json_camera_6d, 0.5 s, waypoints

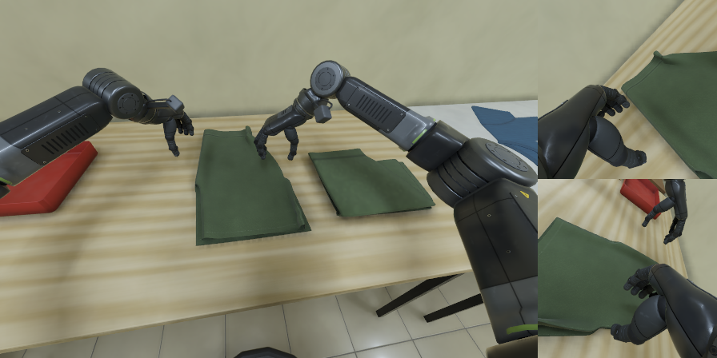R 22 -67 566, -2 71 70, -99 -9 7, 59, tips 15 10 124, 21 84 126, 4 84 126, -13 85 122, -28 87 109. L -248 -109 592, 3 64 76, -14 76 -63, 76, tips 15 -1 124, 21 -92 125, 4 -92 125, -13 -93 122, -28 -94 108. Base. Head -9 36. Camera 461, 3 -70 -71
{"right": {"position": [0.022, -0.067, 0.566], "rotation": [-0.114, 0.695, -0.710, -0.993, -0.090, 0.070], "gripper": 0.059, "thumb": [0.015, 0.010, 0.124], "index": [0.021, 0.084, 0.126], "middle": [0.004, 0.084, 0.126], "ring": [-0.013, 0.085, 0.122], "little": [-0.028, 0.087, 0.109]}, "left": {"position": [-0.248, -0.109, 0.592], "rotation": [0.989, 0.090, -0.117, -0.144, 0.760, -0.633], "gripper": 0.076, "thumb": [0.015, -0.001, 0.124], "index": [0.021, -0.092, 0.125], "middle": [0.004, -0.092, 0.125], "ring": [-0.013, -0.093, 0.122], "little": [-0.028, -0.094, 0.108]}, "base": [0.000, 0.000, 0.000], "head": [-0.151, 0.621]}

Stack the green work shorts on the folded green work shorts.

{"right": {"position": [0.017, -0.073, 0.574], "rotation": [-0.470, 0.592, -0.655, -0.881, -0.358, 0.309], "gripper": 0.066, "thumb": [0.015, 0.006, 0.124], "index": [0.021, 0.087, 0.126], "middle": [0.004, 0.087, 0.126], "ring": [-0.013, 0.088, 0.122], "little": [-0.027, 0.090, 0.108]}, "left": {"position": [-0.228, -0.096, 0.586], "rotation": [0.993, 0.045, -0.106, -0.103, 0.752, -0.651], "gripper": 0.078, "thumb": [0.015, -0.001, 0.124], "index": [0.021, -0.094, 0.125], "middle": [0.004, -0.093, 0.125], "ring": [-0.012, -0.094, 0.122], "little": [-0.027, -0.095, 0.107]}, "base": [0.000, 0.000, 0.000], "head": [-0.149, 0.621]}
